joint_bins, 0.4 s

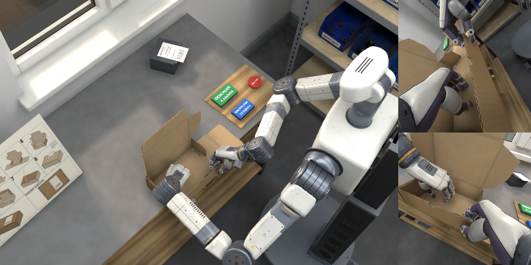R joints 51 -7 -87 102 10 -95 110, 387 222 848, 5 40 -92, 99 -11 0, 0, tips 15 45 119, 21 61 125, 4 59 123, -12 59 122, -27 61 109. L joints 13 50 -6 97 87 -82 -79, 485 336 819, 23 -2 -97, -7 100 -4, 35, tips 12 -19 125, 21 -69 125, 4 -70 125, -12 -70 121, -27 -72 109. Torso joints 659. Base. Camera 7 929 2538, 27 -41 -87, -82 -57 1

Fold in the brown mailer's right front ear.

128 127 128 129 129 127 128 0 124 114 136 129 140 133 128 133 130 128 128 128 128 128 128 128 128 128 129 128 128 128 53 130 125 127 129 128 128 128 128 128 128 128 128 128 128 128 128 128 128 128
